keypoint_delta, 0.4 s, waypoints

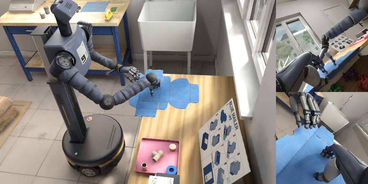R 2 1164 1348, 1 100 1, 17 -1 99, 60, tips 15 9 124, 21 84 126, 4 84 125, -12 85 122, -27 84 111. L -118 1124 1427, 62 62 -49, -48 79 38, 38, tips 16 -17 125, 21 -69 125, 4 -69 125, -12 -70 122, -28 -72 109. Base. Camera 1961, -6 65 75, 100 9 0

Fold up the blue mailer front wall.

R501514499498499498497500498t500502500i500504500m500502501r500500500l499503498 L532478495505488493487520507t498485498i500500500m500500500r500500500l500500500 B500500500
